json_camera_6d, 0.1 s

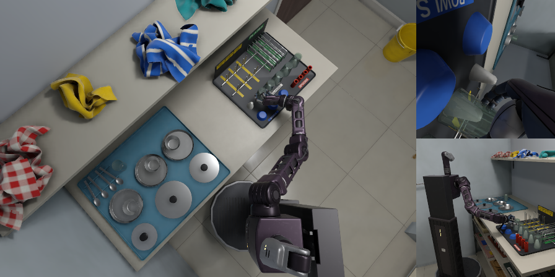R 285 -241 1310, -43 -69 58, -88 47 -10, 47, tips 10 6 104, 20 66 105, 5 66 105, -9 36 47, -18 35 43. Base. Camera 1290, 0 -21 -98
{"arm": {"position": [0.285, -0.241, 1.310], "rotation": [0.203, 0.554, 0.807, -0.878, 0.468, -0.100], "gripper": 0.047, "thumb": [0.010, 0.006, 0.104], "index": [0.020, 0.066, 0.105], "middle": [0.005, 0.066, 0.105], "ring": [-0.009, 0.036, 0.047], "little": [-0.018, 0.035, 0.043]}, "base": [0.000, 0.000, 0.000]}

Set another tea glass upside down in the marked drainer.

{"arm": {"position": [0.284, -0.241, 1.309], "rotation": [0.204, 0.554, 0.807, -0.878, 0.469, -0.099], "gripper": 0.066, "thumb": [0.012, 0.000, 0.104], "index": [0.020, 0.078, 0.105], "middle": [0.005, 0.077, 0.105], "ring": [-0.009, 0.033, 0.051], "little": [-0.018, 0.033, 0.046]}, "base": [0.000, 0.000, 0.000]}
